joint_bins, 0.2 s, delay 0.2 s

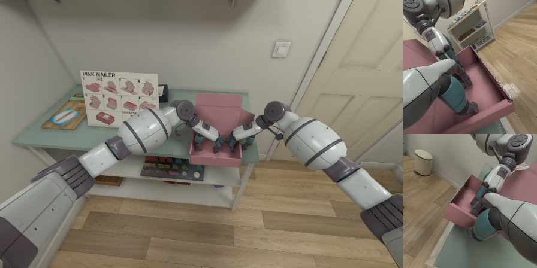R joints 60 35 -47 85 83 -75 -60, 697 -124 833, 1 1 -100, -1 100 1, 17, tips 22 50 151, 30 87 154, 6 88 154. L joints 64 30 -55 85 80 -69 -51, 689 29 823, 0 0 -100, -1 100 0, 52, tips 21 -22 153, 29 -94 155, 6 -94 154. Torso joints 512. Base. Head 6 47. Camera 168 8 1484, 68 7 -73, 10 -99 0

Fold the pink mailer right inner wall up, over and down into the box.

128 128 128 127 128 128 126 0 128 128 128 128 128 128 128 128 128 128 128 128 128 128 128 128 114 128 128 128 129 128 128 128 128 128 128 128 128 128 128 128
